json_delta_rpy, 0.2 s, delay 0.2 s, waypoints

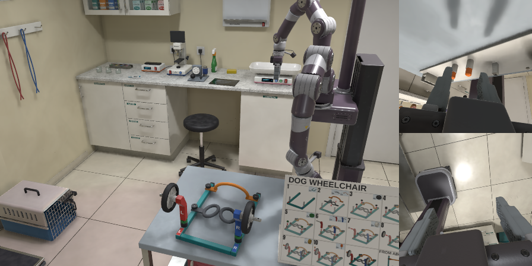R 278 -386 335, 0 0 -100, 0 -100 0, 94. L 18 388 81, -44 -36 -82, 68 -73 -5, 42. Base. Camera 138 1583 898, 28 -85 -44, -95 -30 -2

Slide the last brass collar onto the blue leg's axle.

{"right": {"position": {"x": 0.1, "y": 0.0, "z": -0.1}}, "left": {"position": {"x": -2.8, "y": 59.7, "z": -13.2}, "rotation": {"roll": -8.6, "pitch": 6.9, "yaw": -35.4}}, "base": {"forward": -0.1, "left": -0.1, "turn_left": 0.0}}
